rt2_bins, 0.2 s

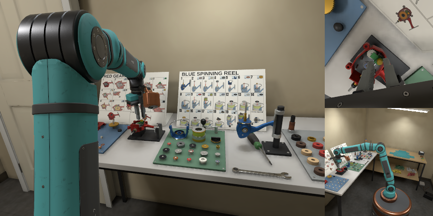R 794 184 81, 0 0 -100, 83 -55 0, 19. Base. Camera -18 -216 430, 89 31 -33, 31 -95 -7

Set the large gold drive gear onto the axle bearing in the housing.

0 129 156 136 128 128 138 210 128 128 128
